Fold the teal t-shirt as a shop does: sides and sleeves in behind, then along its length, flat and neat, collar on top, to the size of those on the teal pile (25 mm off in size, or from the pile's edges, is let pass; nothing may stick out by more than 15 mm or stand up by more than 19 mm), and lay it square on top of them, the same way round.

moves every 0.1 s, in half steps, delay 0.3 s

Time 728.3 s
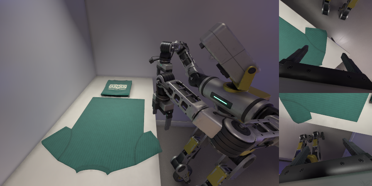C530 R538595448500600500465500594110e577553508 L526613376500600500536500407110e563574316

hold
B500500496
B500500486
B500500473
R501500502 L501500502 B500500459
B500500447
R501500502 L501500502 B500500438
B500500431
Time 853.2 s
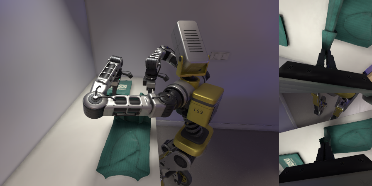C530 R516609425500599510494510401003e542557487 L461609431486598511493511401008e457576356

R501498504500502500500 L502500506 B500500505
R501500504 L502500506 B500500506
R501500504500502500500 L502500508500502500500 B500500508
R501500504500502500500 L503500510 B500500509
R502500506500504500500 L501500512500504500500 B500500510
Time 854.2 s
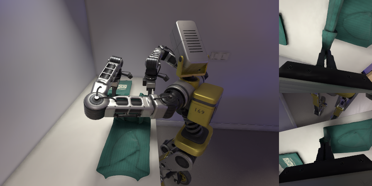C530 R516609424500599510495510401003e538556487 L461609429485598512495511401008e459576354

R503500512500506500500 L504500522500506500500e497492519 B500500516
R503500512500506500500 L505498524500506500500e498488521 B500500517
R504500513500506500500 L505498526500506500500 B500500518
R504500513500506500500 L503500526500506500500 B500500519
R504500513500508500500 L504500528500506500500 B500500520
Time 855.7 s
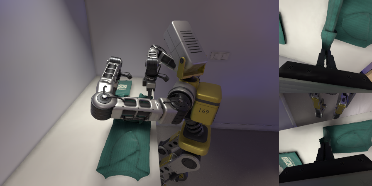C530 R515609423500599510498510401003e526556489 L460609426485598511496511401008e467573350

R505500519502510499500 L506500538500510500500 B500500525
R506500521500510500500 L507500540500510500500 B500500525
R506500521500510500500 L508500542500510500500 B500500525
R506500521499510498500 L508500542500510500500e498490536 B500500525
R506500521500510500500 L507500540500510500500 B500500525
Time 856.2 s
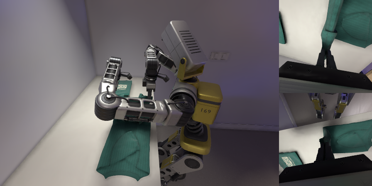C530 R515609423500599511497511401003e520556489 L460609426485598511497511401008e471572350

R506500521500510500500 L507498540501510502500 B500500525
R504498522500510500500 L507500540501510502500 B500500525
R503500520500510500500 L507500540500510500500 B500500525
R505500519500510500500 L507500540500510500500 B500500525
R506500521502510499500 L506500538500510500500 B500500525
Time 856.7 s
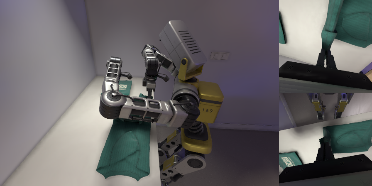C530 R515609423500599510497510401003e515556490 L460609426485598511497511401008e476571350

R506500521502510499500 L506500538502510499500 B500500524
R505500519500510500500 L507500540502510499500 B500500523
R505500519500510500500 L507500540500510500500 B500500523
R505498519500508500500 L506500538500510500500 B500500523
R505498519500508500500 L506500536500508500500 B500500522
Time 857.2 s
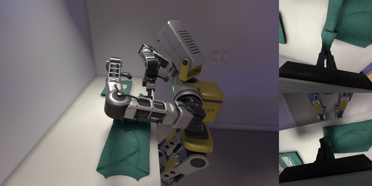C530 R515609423500599511497511401003e510555489 L460609426485598512497511401008e480571350

R505500519500510500500 L506500536500508500500 B500500521
R505500519500510500500 L508500535501510502500 B500500521
R505500517500508500500 L508500535501510502500 B500500520
R504500515500508500500 L505498534500508500500e502492529 B500500520
R505500517500508500500 L505500532500508500500 B500500519
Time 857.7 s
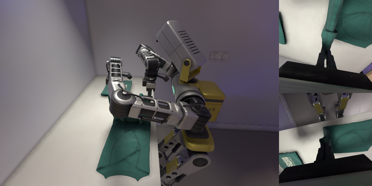C530 R515609424500599511497511401003e505555489 L461609427485598511496511401008e484571352

R505500517500508500500 L504500530500508500500 B500500518
R504500515500508500500 L506500529500508500500 B500500516
R504500513502506499500 L506498529500506500500 B500500516
R504500513502506499500 L506500527500506500500 B500500515
R504500513500506500500 L503500524500506500500 B500500514
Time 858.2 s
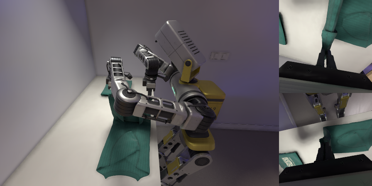C530 R515609424500599510496510401003e501555489 L461609427485598511495511401008e488570353

R504500513500506500500 L505500524500506500500 B500500513
R503500512500506500500 L505500524500506500500 B500500512
R503500510500506500500 L504500522501506502500 B500500510
R503500510500506500500 L503500518501504502500 B500500509
R503498510 L503500518500504500500 B500500509
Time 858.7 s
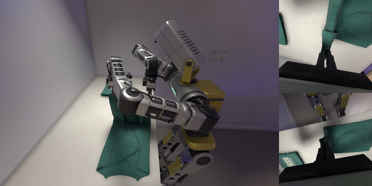C530 R516609424500599511496511401003e499555488 L461609428486598511495511401008e491570355

R502498508500504500500 L502498516500504500500 B500500508
R502500506 L501500512500504500500 B500500506
R502500506500502500500 L503500512 B500500505
R502500506500502500500 L503500510500502500500 B500500504
R502500506 L502500508
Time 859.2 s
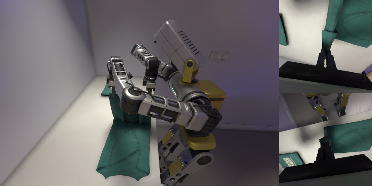C530 R516609425500599511495511401003e497555488 L461609429485598511494511401008e493570357

R501500504500502500500 L500500508500502500500
R501500502
R501500502 L501500504
hold
hold
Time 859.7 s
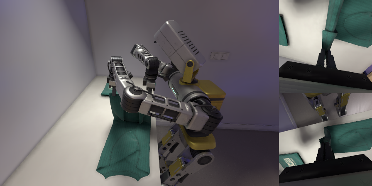C530 R516609425500599511494511401003e497556489 L461609431486598512493511401008e493570358

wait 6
R499500490 L500500492
R498502480502502499500 L497498482502500499500
R498502471 L496498470
R497502466502502499500 L497500466502500499500
R495502460502500499500 L497504461502500499500
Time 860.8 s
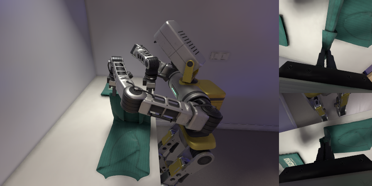C530 R516609424500599511493511401003e496555487 L461609429485598512493511401007e493570356

R495504454502500499500 L496504455502500499500
R496506449502500499500 L496506449504500499500
R496508447504500501500 L496508447
R495510445 L495510445504500499500
R494512443502500499500 L494512443504500501500
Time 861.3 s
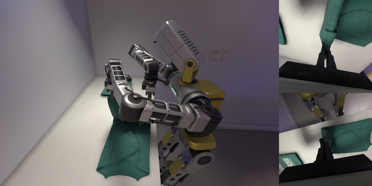C530 R515610412501599513493513401003e494554474 L460610418486598515493514401007e493572344

R494516443504500499500 L494516443504500501500e512512440
R495518445 L495518445504500499500e514510446
R496520449504500501500 L496520447504500499500
R497520451 L497520451504500499500
R495520454504500499500 L495520454504500499500
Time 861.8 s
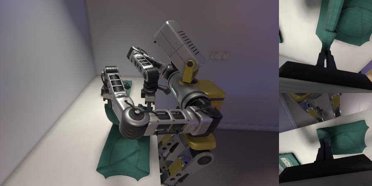C530 R513614397501598517493518402003e493555457 L459613403486597518493517402007e496576329

R495520460 L495520460
R497520466502500501500 L497520466502500499500
R498518469502500501500 L498518469502500499500
R499514475 L499514475502500501500
R497512482502500499500 L499512482502500501500
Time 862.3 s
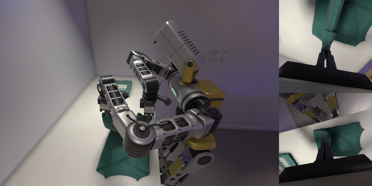C530 R512620385501598521493521403003e494558444 L457620391487597521493521402007e499581318

L499508490502500499505
R499502498
hold
hold
hold
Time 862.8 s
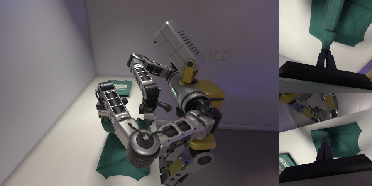C530 R512622382502597522493522403003e494559439 L457622387486596523493522403007e502584314

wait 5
L499500502
L499500504500502500500 B500500501
B500500503
R499500502 L499500502 B500500505
R499500502500502500500 L499500504 B500500507
R499500504 L498500509500502500500 B500500509
R497500505500502500500 L499500511 B500500511
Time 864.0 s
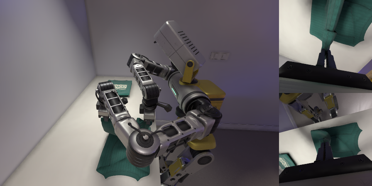C530 R512621382501597522493522403003e494559439 L457622387486596523493522403007e502583314

R496500507500504500500 L497500511500504500500 B500500513
R496500509500504500500 L496500516500504500500 B500500514
R497500511500504500500 L497500519500504500500 B500500515
R495500512500506500500 L496498524500506500500 B500500517
R495500512500506500500 L494498524501506502500 B500500518
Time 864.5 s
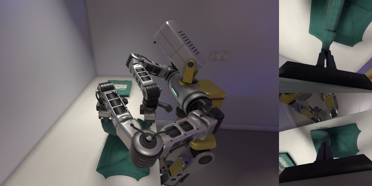C530 R512622381501598522495522403003e492559437 L457622385486596523495522403007e504583314

R494498514500506500500 L495500526501506502500 B500500520
R494498516500508500500 L495500528500508500500 B500500521
R492500517500508500500 L494500531500508500500 B500500522
R492500517502508499500 L493500533500508500500 B500500522
R493500519502508499500 L493500535500508500500e487490527 B500500523
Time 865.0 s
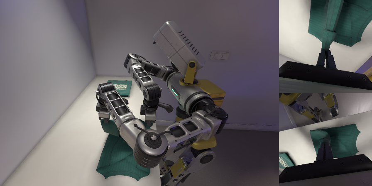C530 R513621380501598522496522403003e489559435 L458622384485596523496522403007e508583314

R491500519500508500500 L493500535500508500500e485490529 B500500524
R491500519500510500500 L492498538500508500500 B500500524
R491500519500510500500 L492500538500510500500 B500500524
R491500521500510500500 L492500540500510500500 B500500524
R491500521500510500500 L492500540500510500500 B500500525
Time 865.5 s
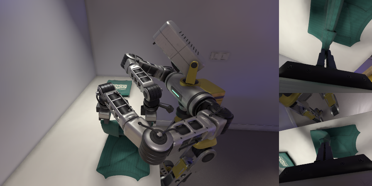C530 R513622379501597522497522403003e485558433 L458621383486596522497522403007e512582317

R491500521500510500500 L492500540500510500500 B500500525
R489500520500508500500 L494500537501508502500 B500500524
R489500522500508500500 L492500540501508502500 B500500523
R491498521500510500500 L492500540500510500500 B500500523
R491498521500510500500 L492500538500510500500 B500500522
